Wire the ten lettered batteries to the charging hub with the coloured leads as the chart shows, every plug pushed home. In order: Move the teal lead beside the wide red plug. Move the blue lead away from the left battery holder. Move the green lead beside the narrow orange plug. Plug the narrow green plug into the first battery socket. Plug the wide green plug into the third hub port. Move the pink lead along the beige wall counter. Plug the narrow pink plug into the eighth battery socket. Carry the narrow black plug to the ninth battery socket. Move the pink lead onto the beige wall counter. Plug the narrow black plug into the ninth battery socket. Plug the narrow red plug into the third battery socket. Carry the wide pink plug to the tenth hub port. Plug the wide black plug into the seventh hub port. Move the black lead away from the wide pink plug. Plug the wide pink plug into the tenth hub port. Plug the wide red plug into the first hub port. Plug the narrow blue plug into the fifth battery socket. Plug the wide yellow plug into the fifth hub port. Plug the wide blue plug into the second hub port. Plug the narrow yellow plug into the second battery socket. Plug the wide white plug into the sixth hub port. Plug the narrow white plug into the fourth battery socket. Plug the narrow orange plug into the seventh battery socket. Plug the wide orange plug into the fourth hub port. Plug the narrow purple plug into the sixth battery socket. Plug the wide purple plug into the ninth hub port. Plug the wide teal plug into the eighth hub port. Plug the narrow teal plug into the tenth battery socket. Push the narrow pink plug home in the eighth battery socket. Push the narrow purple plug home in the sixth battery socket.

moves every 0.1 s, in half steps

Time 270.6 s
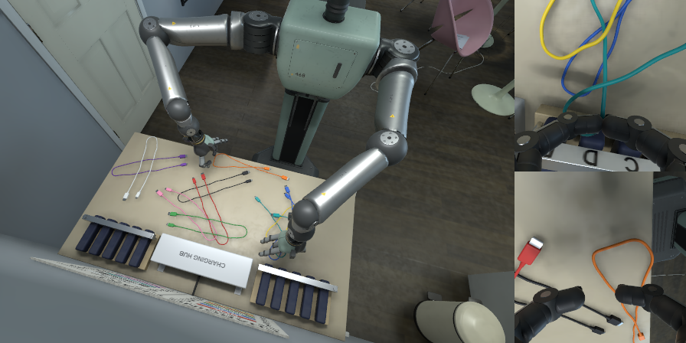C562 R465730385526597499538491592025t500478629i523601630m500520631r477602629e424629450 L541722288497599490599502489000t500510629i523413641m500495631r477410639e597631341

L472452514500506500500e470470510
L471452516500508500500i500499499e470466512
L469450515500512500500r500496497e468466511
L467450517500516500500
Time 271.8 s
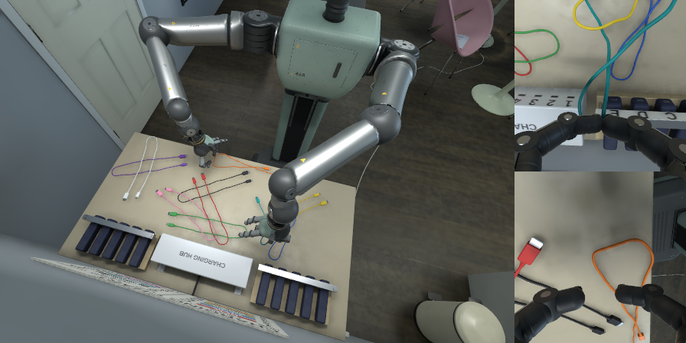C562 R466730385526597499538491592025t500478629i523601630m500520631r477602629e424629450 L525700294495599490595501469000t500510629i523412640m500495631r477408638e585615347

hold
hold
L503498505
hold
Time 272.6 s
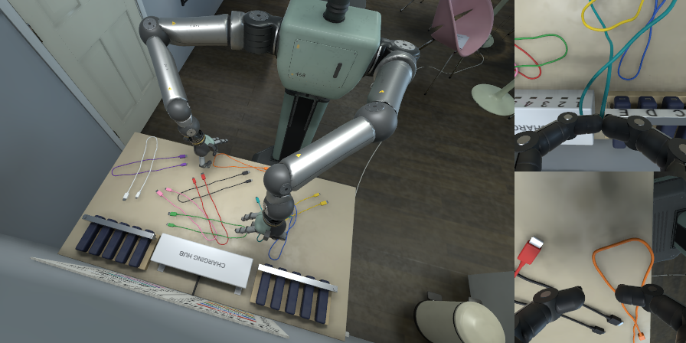C562 R466730385526597499538491592025t500478629i523601630m500520631r477602629e424629450 L520697297495599491593501464000t500510629i523412640m500495631r477408638e582614349

L454464537500520500500e459476530
L460462538500522500500
L468458540500524500500
L473454542502524502500
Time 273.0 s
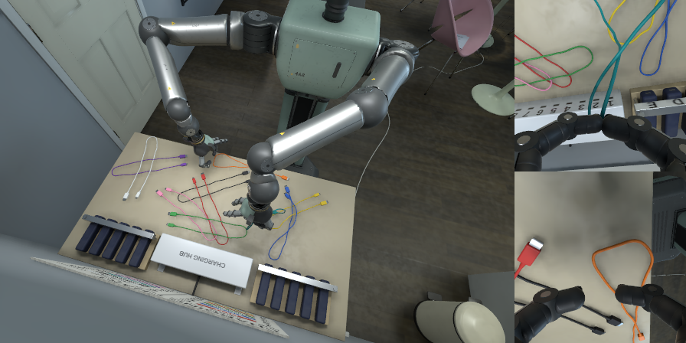C562 R465730385526597499538491592025t500478629i523601630m500520631r477602629e424629450 L510689305494599492586501449000t500510629i523412640m500495631r477408638e576607354

L479452543500524502500
L481452546500526500500
L483456542500524500500e489466521
L490472527500516500500
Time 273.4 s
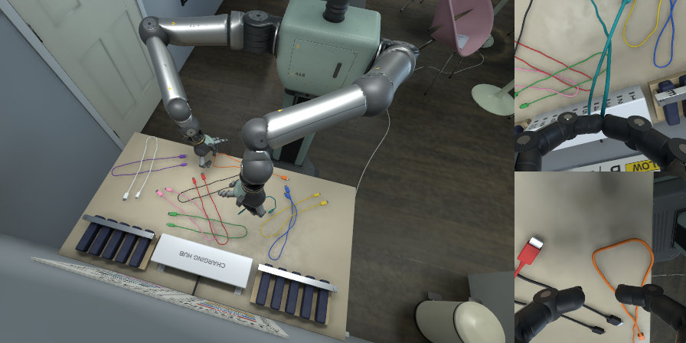C562 R466730385526597499538491592025t500478629i523601630m500520631r477602629e424629450 L505679314492599493575501434000t500510629i523412640m500495631r477408638e576599357

L500490510
hold
hold
hold
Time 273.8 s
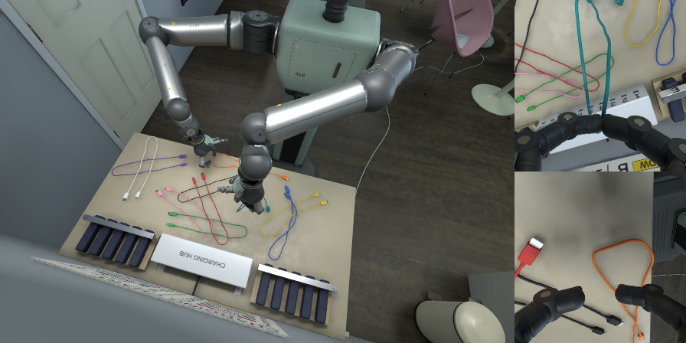C562 R465730385526597499538491592025t500478629i523601630m500520631r477602629e424629450 L504678315492599493573501432000t500510629i523412640m500495631r477408638e576598357

hold
R502498502
hold
hold
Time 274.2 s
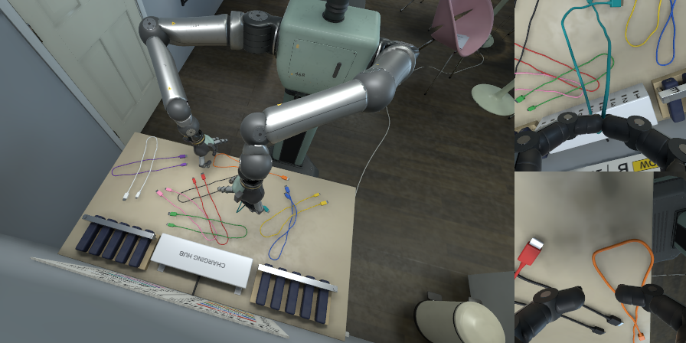C562 R465730385526597499538491592025t500478629i523601630m500520631r477602629e424629450 L504678315492599493573501432000t500510629i523412640m500495631r477408638e576598357

hold
L518466515500510500500
L532436529500522500500
L539422534500526502500e548430505
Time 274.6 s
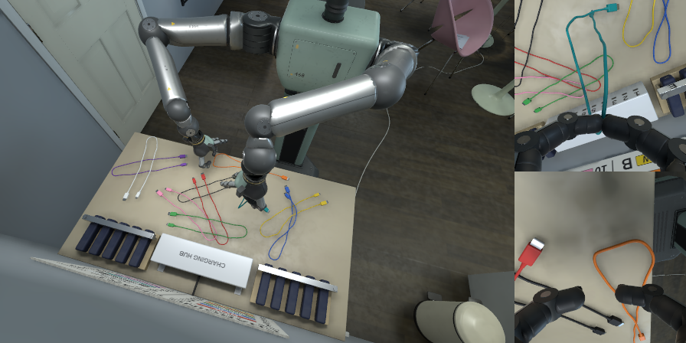C562 R465730385526597499538491592025t500478629i523601630m500520631r477602629e424629450 L507671318491599494568501426000t500510629i523412640m500495631r477408638e581593357

L539424534500526500500t500497499i500501501m500505497r500498499e545432513
L540428532500526500500t500497498i500504502m500506496r500500499e538444514
L538430532502526500500t500496498i500505503m500507496r500501501
L543432535500528498500i500506503m500506496r500503502
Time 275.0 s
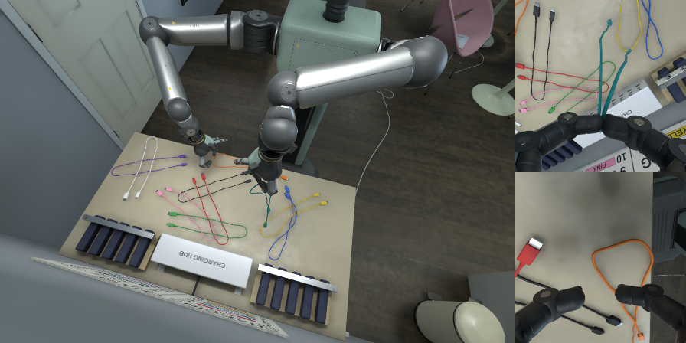C562 R465730385526597499538491592025t500478629i523601630m500520631r477602629e424629450 L515655325490599496552502414000t500510629i523415641m500495631r477408638e592579359

L546436540500530498500i500505503m500507496r500507504
L552444544500534500500i500505503m500508495r500503502e554450520
L559450550500536500500t500495497e563448526
L565458553502536500500i500503501e565456522
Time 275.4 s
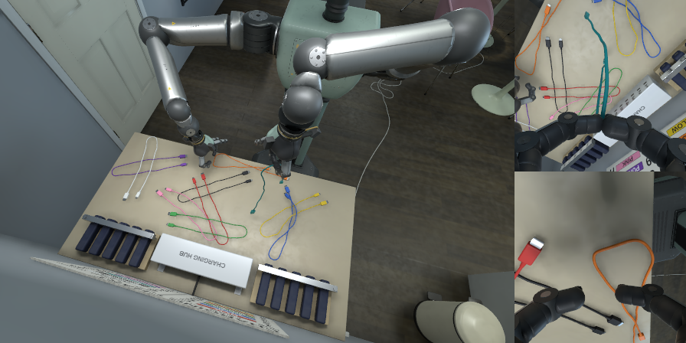C562 R465730385526597499538491592025t500478629i523601630m500520631r477602629e424629450 L526643334489599498529501404000t500510629i523420644m500495631r477415643e606567363

L567464553502538500500t500496498i500502501m500507496
L569468553500538500500m500508495
L569474553500536500500t500495497m500509495
L569484549500534498500
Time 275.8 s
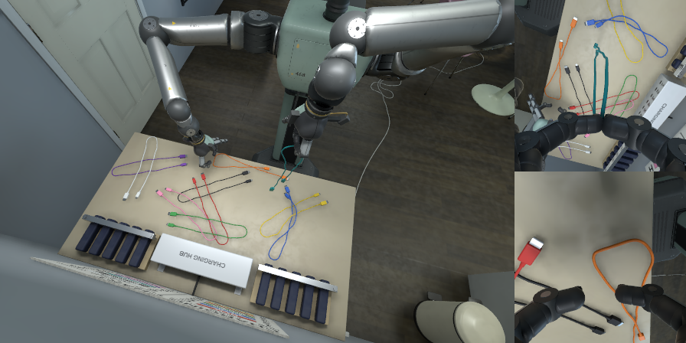C562 R465730385526597499538491592025t500478629i523601630m500520631r477602629e424629450 L540637345489599501501501400000t500510629i523422645m500495631r477413642e623561367

L570490547500532498500
L566496547502528500500
L566500543502526500500t500494497
L563504538500524498500
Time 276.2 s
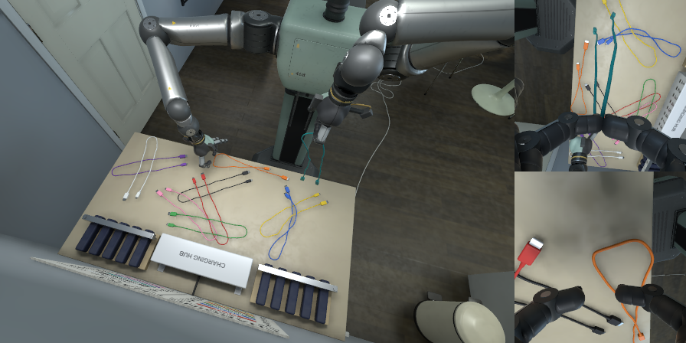C562 R465730385526597499538491592025t500478629i523601630m500520631r477602629e424629450 L555636355490599504479501402000t500510629i523422645m500496631r477413641e638561369

L557504535500522498500t500495497m500508495r500498499
L550506530500518500500m500507495
L545508525500516500500t500496498m500506496
L536508518500512498500t500497498i500496498m500505497r500497498
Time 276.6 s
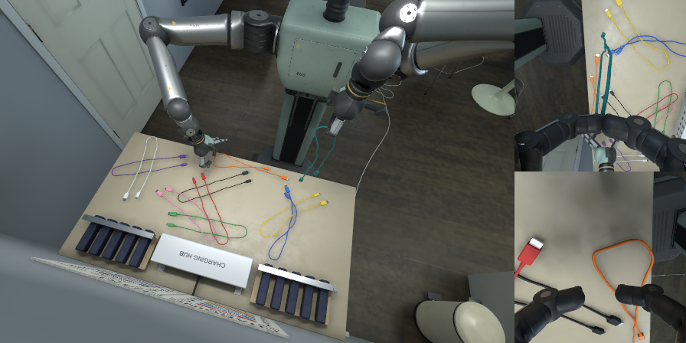C562 R465730385526597499538491592025t500478629i523601630m500520631r477602629e424629450 L566638361490599505464501407000t500510629i523422645m500495631r477412641e649562371

L528508514500508498500i500494497r500496497
L515504508i500492496r500495497
L506500503
Li500495497r500496497
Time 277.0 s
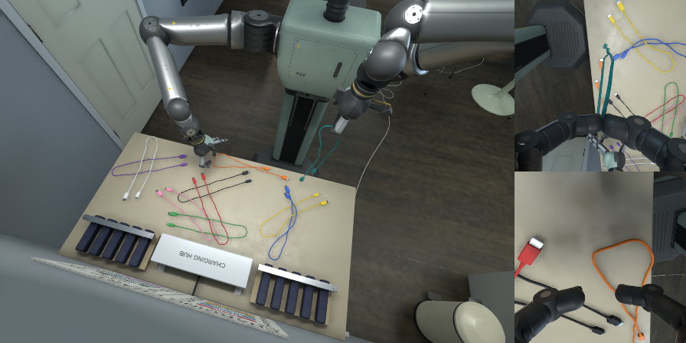C562 R465730385526597499538491592025t500478629i523601630m500520631r477602629e424629450 L569639362491599505461502408000t500510629i523415642m500495631r477408638e652563371

hold
Lr500500499
hold
Lr500502501
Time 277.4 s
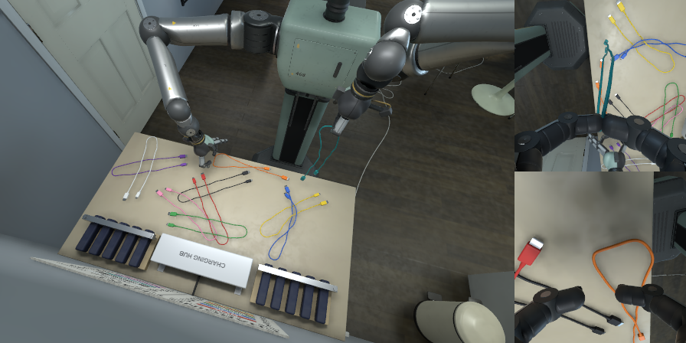C562 R465730385526597499538491592025t500478629i523601630m500520631r477602629e424629450 L569639362492599505461502408000t500510629i523413640m500495631r477408637e652563371

L504500501r500504503
hold
hold
hold
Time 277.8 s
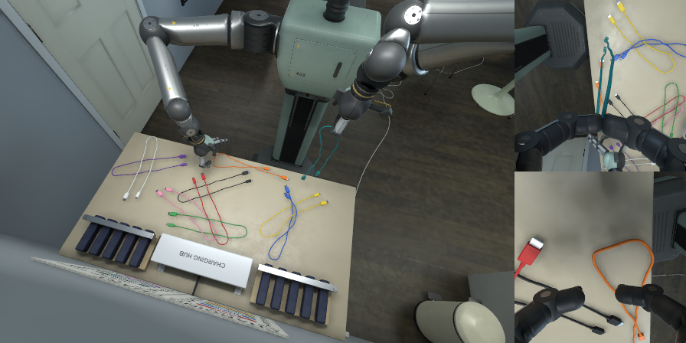C562 R465730385526597499538491592025t500478629i523601630m500520631r477602629e424629450 L569639362492599505461502408000t500510629i523412640m500495631r477411640e652563371

hold
hold
hold
hold
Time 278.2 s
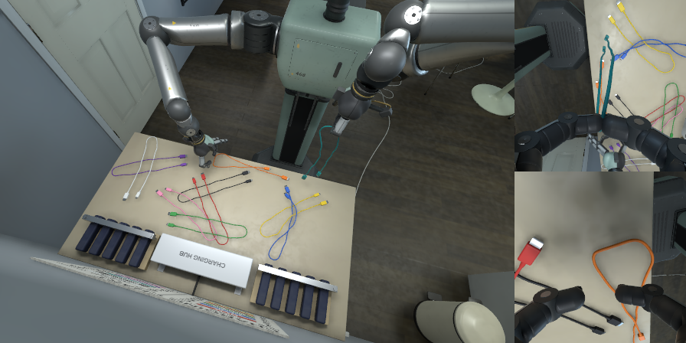C562 R465730385526597499538491592025t500478629i523601630m500520631r477602629e424629450 L569639362492599505461502408000t500510629i523412640m500495631r477412640e652563371

hold
hold
hold
hold
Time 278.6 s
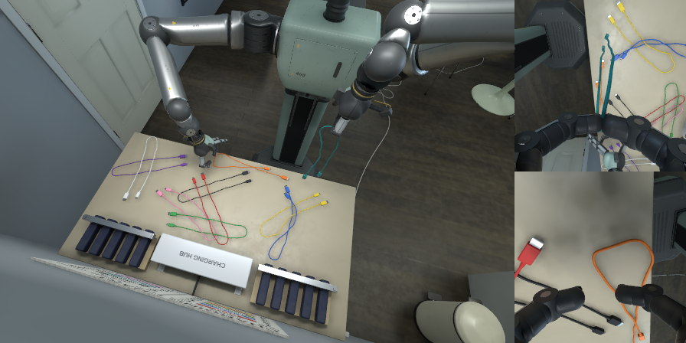C562 R465730385526597499538491592025t500478629i523601630m500520631r477602629e424629450 L569639362492599505461502408000t500510629i523412640m500495631r477412640e652563371

hold
hold
hold
hold
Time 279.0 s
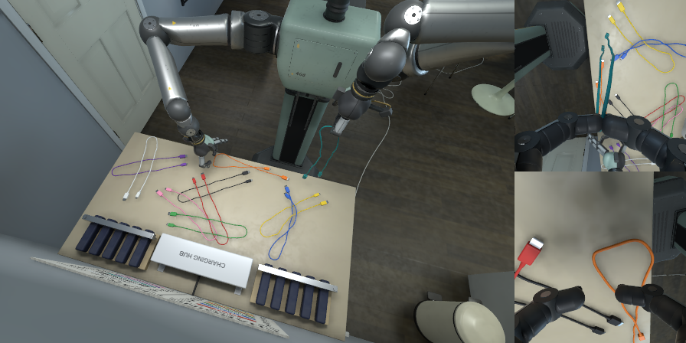C562 R465730385526597499538491592025t500478629i523601630m500520631r477602629e424629450 L569639362492599505461502408000t500510629i523412640m500495631r477412640e652563371

L496518510
L490536515
L489544517
L492544515500500502500
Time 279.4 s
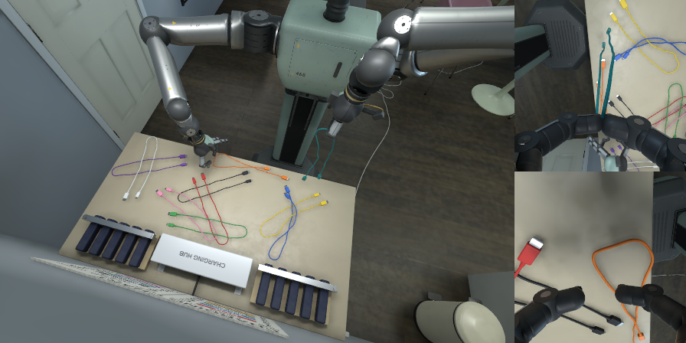C562 R465730385526597499538491592025t500478629i523601630m500520631r477602629e424629450 L567646364492600505461502408000t500510629i523412640m500495631r477412640e650565368

L498548516
L504548513
L513550510
L519550507
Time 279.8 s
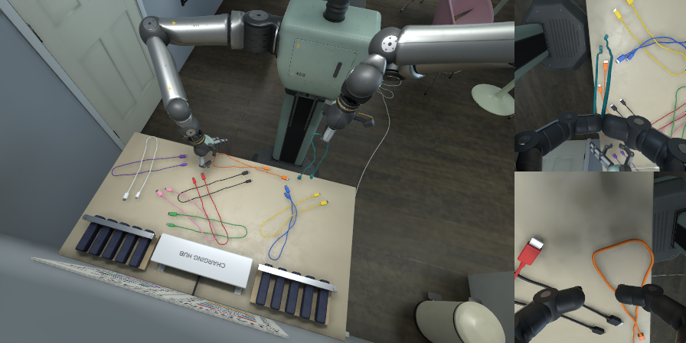C562 R465730385526597499538491592025t500478629i523601630m500520631r477602629e424629450 L567657367491599505461501408000t500510629i523412640m500495631r477412640e649569363

L524552504e509522483
L526554504e510522485
L530554501e515526484
L537552498e523530485
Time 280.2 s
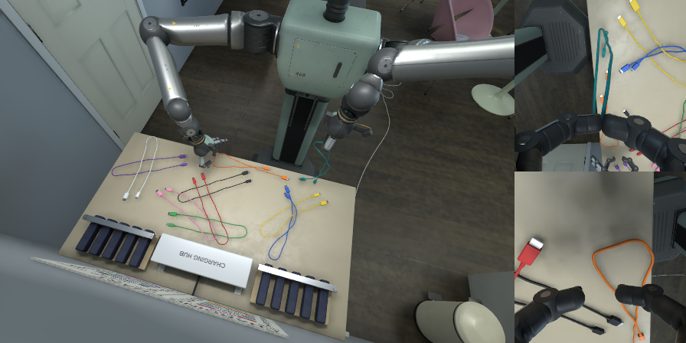C562 R465730385526597499538491592025t500478629i523601630m500520631r477602629e424629450 L572669367491599505461501408000t500510629i523412640m500495631r477412640e651575359

L545552495e530532488
L550550492500498500500
L552546490
L556546488
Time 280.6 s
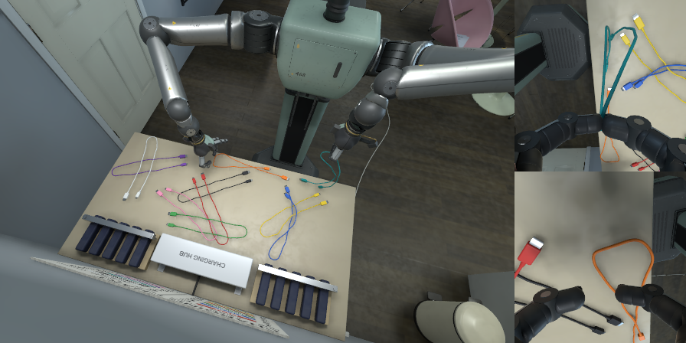C562 R465730385526597499538491592025t500478629i523601630m500520631r477602629e424629450 L582680365491599506461502408000t500510629i523412640m500495631r477412640e659582357

L559546487
L557548487
L555548484498498500500e542536506
L554550480498496500500e541540508
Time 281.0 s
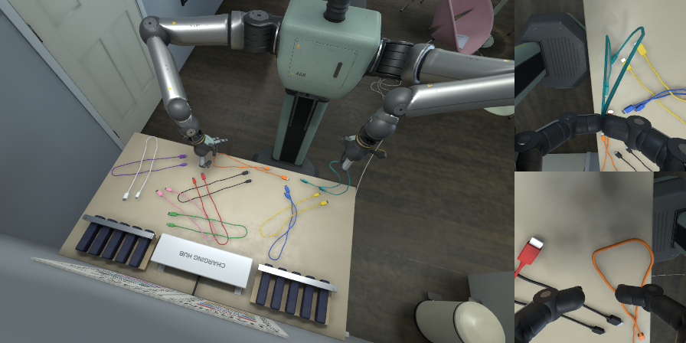C562 R466730385526597499538491592025t500478629i523601630m500520631r477602629e424629450 L594691361491599506462502408000t500510629i523412640m500495631r477412640e670591358

L552550476498496500500e544560505
L551552473500494498500e542566502
L547554471500492500500e535558507
L542556466498492500500e529556507
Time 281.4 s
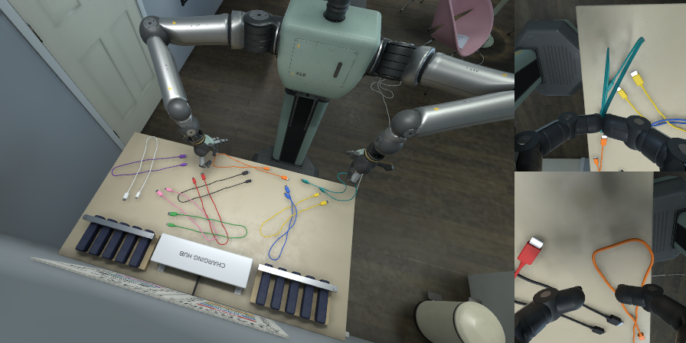C562 R466730385526597499538491592025t500478629i523601630m500520631r477602629e424628450 L605702355491599506465502406000t500510629i523412640m500495631r477412640e680604360

L530554460498494500500i500501501e516548500
L519554456498494500500t500496498i500503502m500507496r500501501e501536492
L507556453498494500500i500504502m500506496r500502501e489540482
L499554451498494500500i500504502e483538477
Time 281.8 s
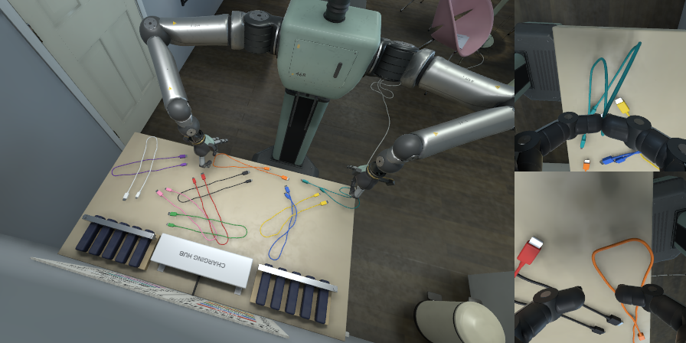C562 R466730385526597499538491592025t500478629i523601630m500520631r477602629e424629450 L609715346490599505470502405000t500510629i523414641m500495631r477412640e681614358

L495554453500494500500i500504502m500507495
L493552452500494500500t500495497i500504502m500508495r500503502
L493550452i500504502m500509494r500505502
L491546454498498500500t500494496i500504502
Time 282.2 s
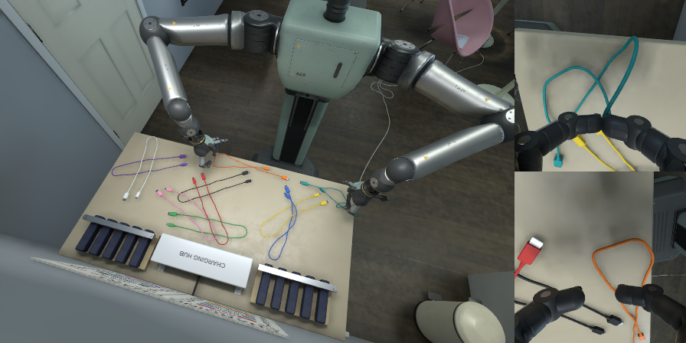C562 R466730385525597499538491592025t500478629i523601630m500520631r477602629e424629450 L607727335491599505473503404000t500510629i523419644m500495631r477416642e675620353

L488542458498498500500
L488540460t500495497i500502501m500508495r500504502
L488536462
L489534466t500496498m500506496
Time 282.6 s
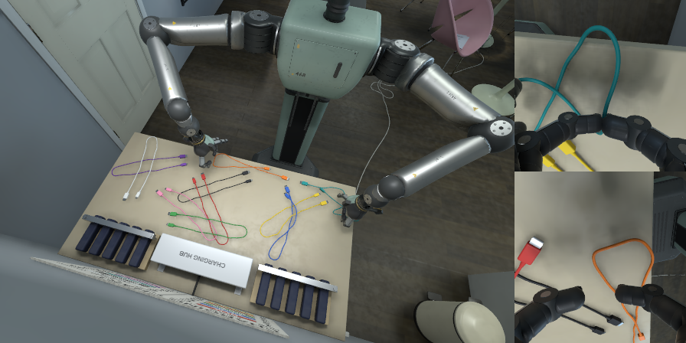C562 R466730385525597499538491592025t500478629i523601630m500520631r477602629e424629450 L604736325491599505474502403000t500510629i523421645m500495631r477421644e668624348

L492528476t500497498i500497499m500505497r500498499
L494522485i500494497r500494497
L497512491i500493496r500493496
Lr500494497
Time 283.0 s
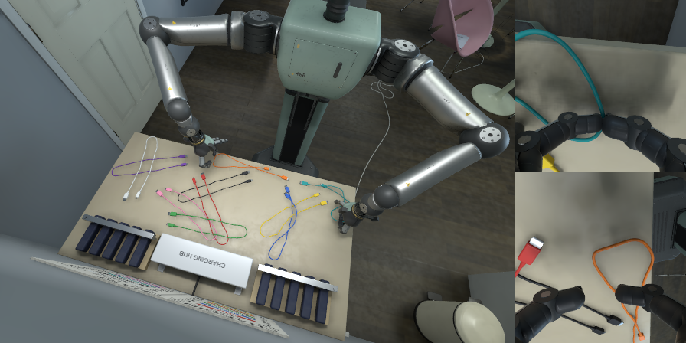C562 R466730385526597499538491592025t500478629i523601630m500520631r477602629e424629450 L603741321491599505474502404000t500510629i523415642m500495631r477417643e664627346

Lt500496498m500506496r500497499
Li500502501m500507496r500501501
L502500500498496502500t500495497i500504502m500508495r500504502
L498494488498476502500i500505503m500509494r500503502
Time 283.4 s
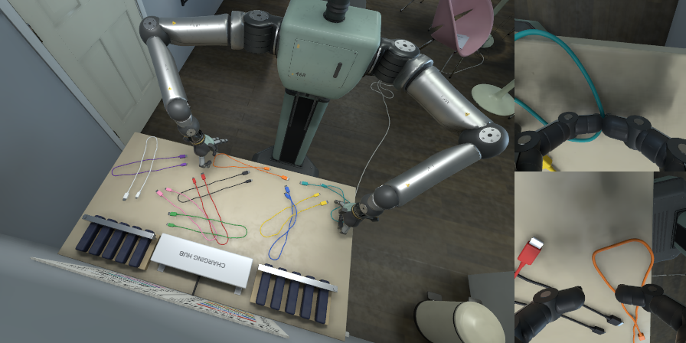C562 R466730385526597499538491592025t500478629i523601630m500520631r477602629e424629450 L603741320491599504477502403000t500510629i523415641m500495631r477417643e664627346

L494488475500454502500t500494496r500503502e496500497
L491488466500446502500i500505503r500503502e491502493
L491492464500446500500i500504502r500502501e487506494
L493498465500446500500e487514494
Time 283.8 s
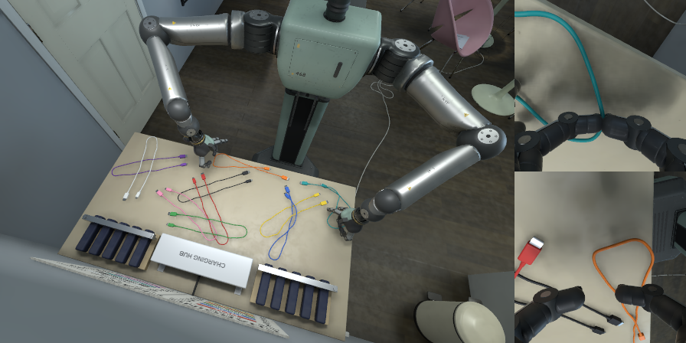C562 R466730385526597499538491592025t500478629i523601630m500520631r477602629e424628450 L600739313490599500517502401000t500510629i523421644m500495631r477419644e662628345

L493502467500450500500e485516494
L494508475498460500500e481510491
L497512483498474500500e485510494
L497508491500488502500r500501500
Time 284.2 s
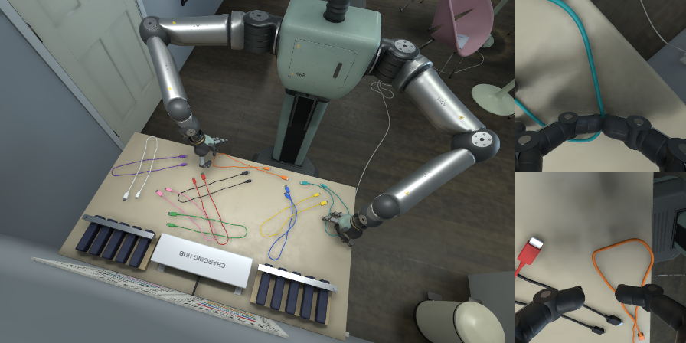C562 R466730385526597499538491592025t500478629i523601630m500520631r477602629e424629450 L599741307490599498542502409000t500510629i523418643m500495631r477419644e660630344

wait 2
Lr500502501
hold
Lt500499498i500498499m500503496r500495498
Lt500506499i500495497m500492498r500486492
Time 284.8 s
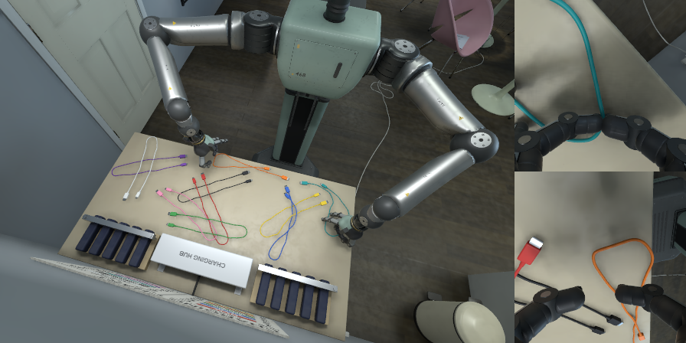C562 R466730385526597499538491592025t500478629i523601630m500520631r477602629e424629450 L599741307490599499542503409000t500510629i523417643m500495631r477421645e659631344

Lt500511500i500489493m500485500r500480487
Lt500512501i500482487m500484501r500482487
Li500486490m500489501
L502498502t500505500i500488491r500493494
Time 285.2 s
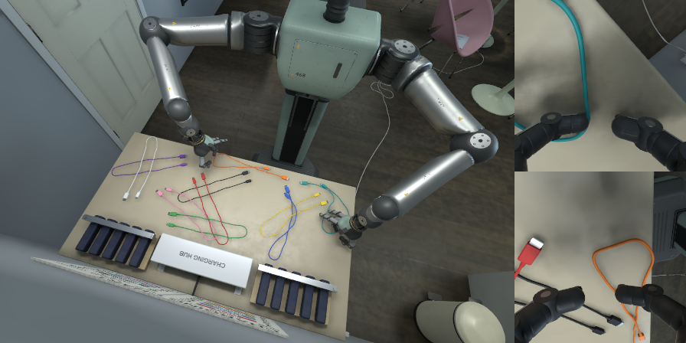C562 R465730385526597499538491592025t500478629i523601630m500520631r477602629e424629450 L599741307490599498542502409021t500520629i523403633m500481631r477401632e659631344

Li500494496r500497497
Lt500501500i500497498
hold
hold
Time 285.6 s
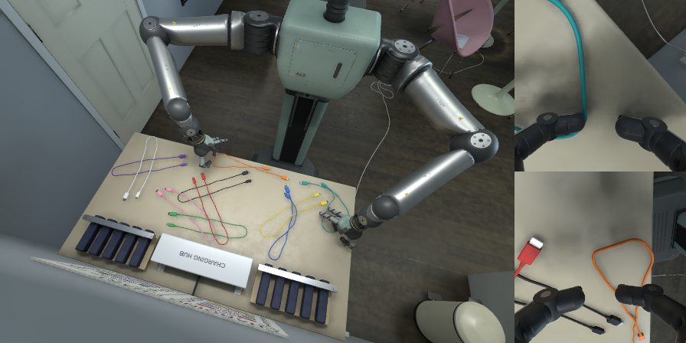C562 R466730385526597499538491592025t500478629i523601630m500520631r477602629e424629450 L599741307490599497542502409025t500522629i523397629m500479631r477398629e659631344

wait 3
L502496502
L502484502
L502470500
L502458500
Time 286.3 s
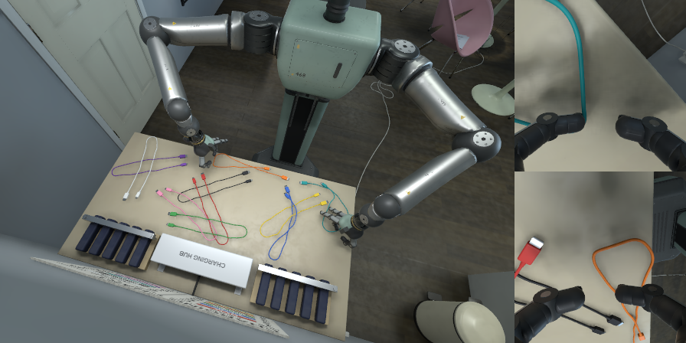C562 R466730385526597499538491592025t500478629i523601630m500520631r477602629e424629450 L599738307489599497542502409025t500522629i523398630m500479631r477398629e660629344

L502452502
L502458502
L500468500
L500484502
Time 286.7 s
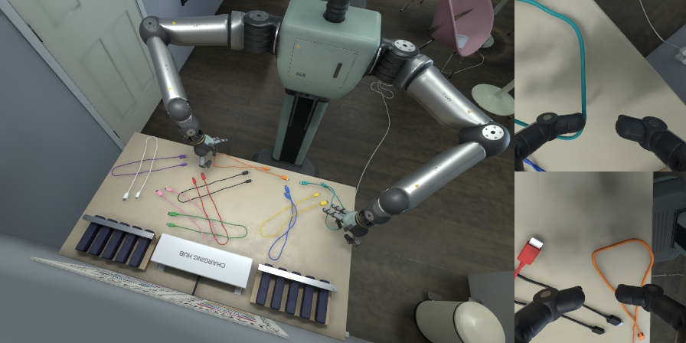C562 R466730385526597499538491592025t500478629i523601630m500520631r477602629e424629450 L599729307489599497542502409025t500522629i523398630m500479631r477398629e662625345

L502494502
hold
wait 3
L500498500
hold
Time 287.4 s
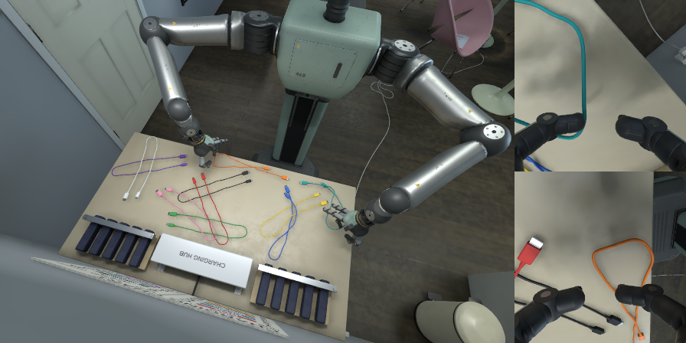C562 R466730385526597499538491592025t500478629i523601630m500520631r477602629e424629450 L599729307490599497542502409025t500522629i523398630m500479631r477398629e662625345

L500498502
hold
hold
hold
L501506504t500503500m500497500
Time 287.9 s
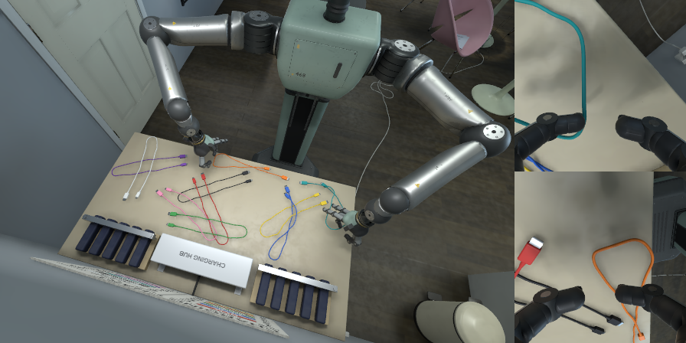C562 R466730385526597499538491592025t500478629i523601630m500520631r477602629e424629450 L599729307490599497542502409025t500522629i523398630m500479631r477398629e662625345

L503514507t500507500m500493500
L505520509t500510500m500490500
L504520511t500512503m500489503
L504520511t500513508m500488508
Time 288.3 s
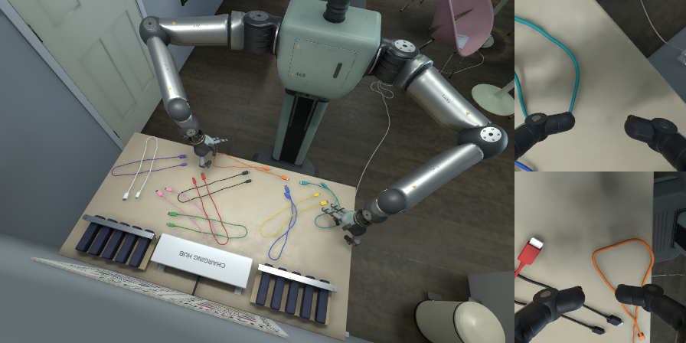C562 R466730385526597499538491592025t500478629i523601630m500520631r477602629e424629450 L599733309490599497542502409045t500532630i523398630m500469632r477398629e662627345

L503518509t500513512m500490511
L501512506t500510513m500493511
L503508507t500506509m500493509
Lt500503505
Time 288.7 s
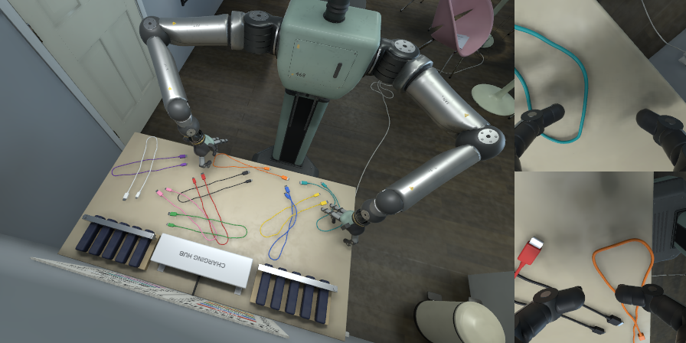C562 R466730385526597499538491592025t500478629i523601630m500520631r477602629e424629450 L599736310490599497542502409069t500544644i523398630m500457645r477398629e663629345

L503500505
L501496504
L501494504
L502488502t500501500
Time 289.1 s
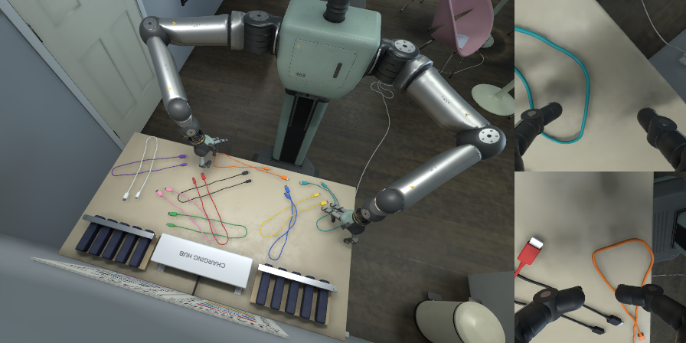C562 R466730385526597499538491592025t500478629i523601630m500520631r477602629e424629450 L600736310490599497542502409072t500545645i523398630m500456647r477398629e663629345

L501482504
L501474504e500480500
Re501494494 L501470504e502480500
L500478502
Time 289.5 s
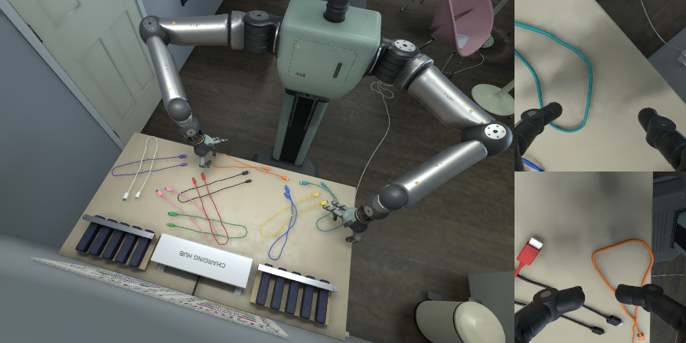C562 R466730385526597499538491592025t500478629i523601630m500520631r477602629e424628450 L600730311489599497542502409073t500546645i523398630m500456647r477398629e664625346

hold
hold
hold
R507476491500502500500
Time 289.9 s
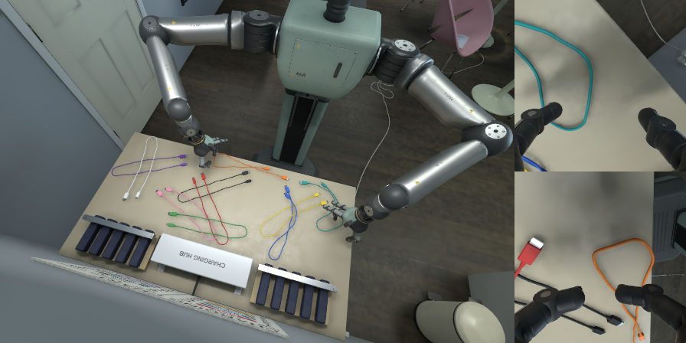C562 R466729385526597499538491592025t500478629i523601630m500520631r477602629e424628450 L599730311490599497542502409073t500546645i523398630m500456647r477398629e664625346

R518458472500510502500
R536470437499526504500
R553494403499544504500
R562508388501558506500e527498381
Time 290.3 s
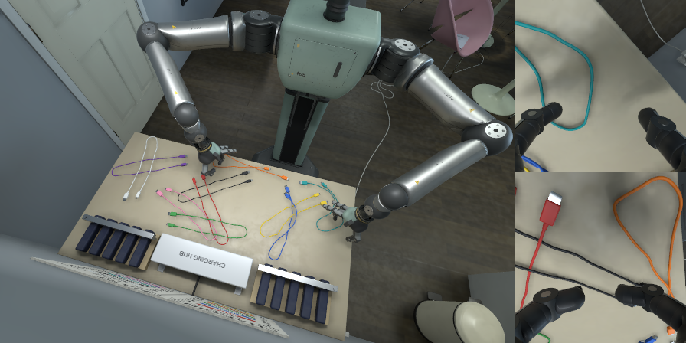C562 R474725369522597493559492580025t500478629i523601630m500520631r477602629e425626438 L600730311490599497542502409073t500546645i523398630m500456647r477398629e664625346

R564510388501568506500e537496378 L502500500
R561508394501572508500e549502380
R558508398503574507500
R561508396503576507500
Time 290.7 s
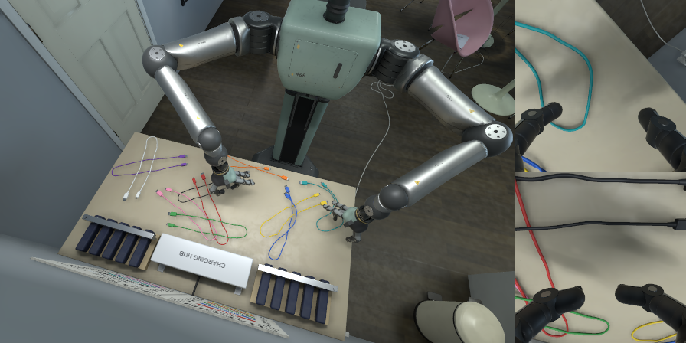C562 R487728344511599487593495537025t500478629i523601630m500520631r477602629e435627411 L600730311490599497542502409073t500546645i523398630m500456647r477398629e664625346

R559508394503572507500
R560510390505568505500
R559510392506562503500
R554510401504548503500
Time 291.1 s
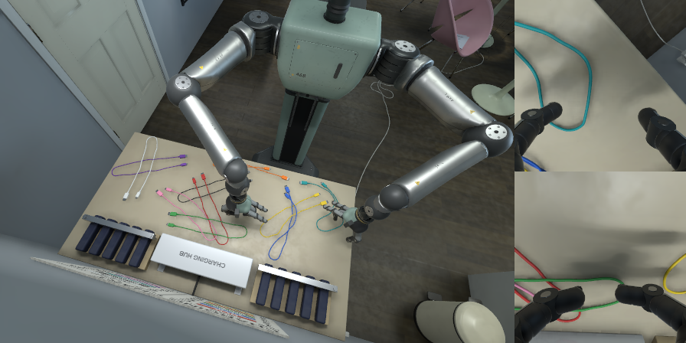C562 R500731320501599489599498488025t500478629i523601630m500520631r477602629e456631387 L600730311490599497542502409073t500546645i523398630m500456647r477398629e664625346

R548512414502534502500
R531520442
R515526470498504500500
R502518490
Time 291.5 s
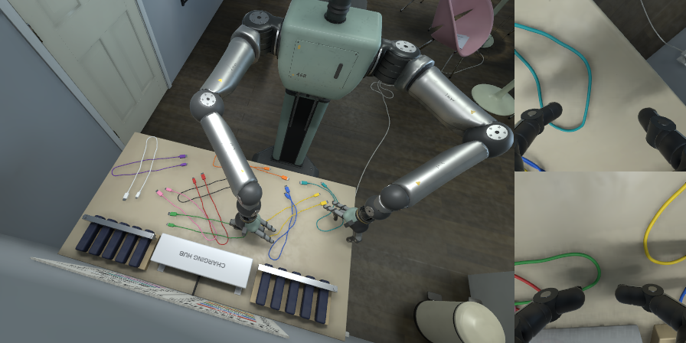C562 R506736308499600490597498477025t500478629i523601630m500520631r477602629e473636377 L600730311489599497542502409073t500546645i523398630m500456647r477398629e665625346

hold
hold
hold
hold
hold
